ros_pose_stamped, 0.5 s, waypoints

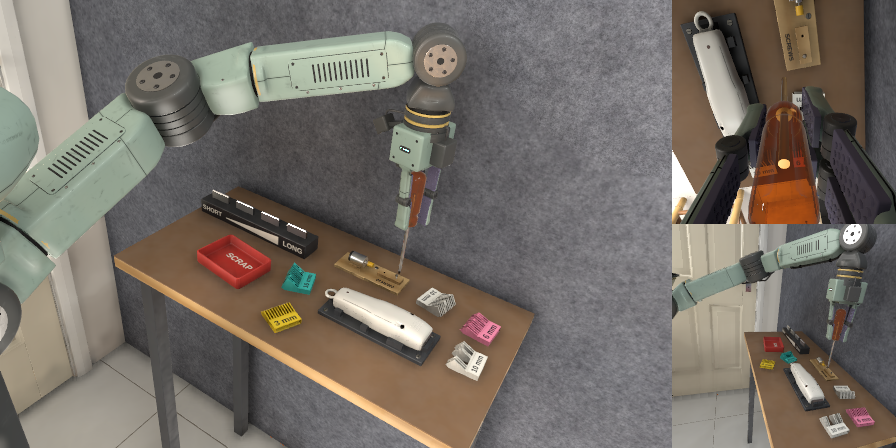R 598 -480 967, -1 -2 -100, 85 -53 0, 25. Camera -137 -468 1406, 83 12 -55, 20 -98 9
pose: {position: {x: 0.5984, y: -0.4801, z: 0.9674}, orientation: {x: 0.875, y: 0.483, z: -0.010, w: 0.005}}
gripper: {position: 0.0248}

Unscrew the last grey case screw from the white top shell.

pose: {position: {x: 0.5613, y: -0.4947, z: 0.9867}, orientation: {x: 0.995, y: -0.095, z: -0.009, w: 0.000}}
gripper: {position: 0.0154}
